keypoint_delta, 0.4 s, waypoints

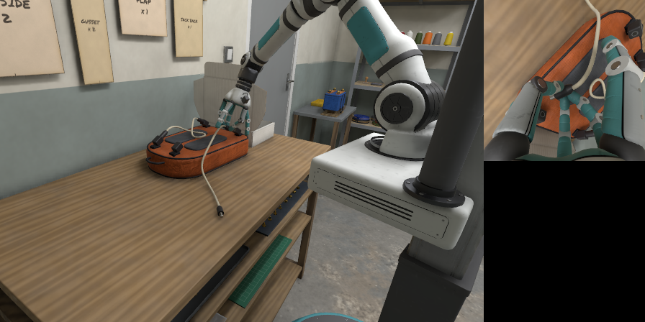R -38 305 1048, -32 93 -19, -73 -11 68, 13, tips 0 -15 146, 89 -29 145, 7 12 145, -8 12 145, -89 -29 145. Base. Camera 452, 2 39 92, 100 -5 0

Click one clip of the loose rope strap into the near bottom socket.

R509505532482496514500497495t500526482i500500500m493478485r506479487l500500500 B500500500
